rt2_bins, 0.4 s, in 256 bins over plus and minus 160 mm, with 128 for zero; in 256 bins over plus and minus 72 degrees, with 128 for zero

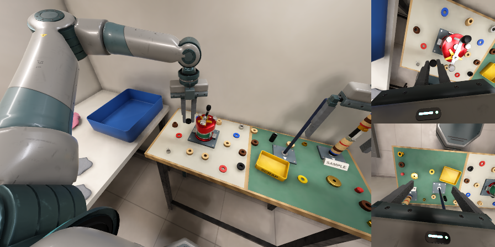R 585 -247 993, 0 0 -100, 0 100 0, 128. L 538 225 933, 0 -1 -100, 52 -86 1, 23. Base. Camera 130 37 1319, 66 33 -68, 44 -90 0

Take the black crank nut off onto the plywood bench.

0 128 128 128 128 128 128 0 120 138 64 127 128 43 254 128 128 128
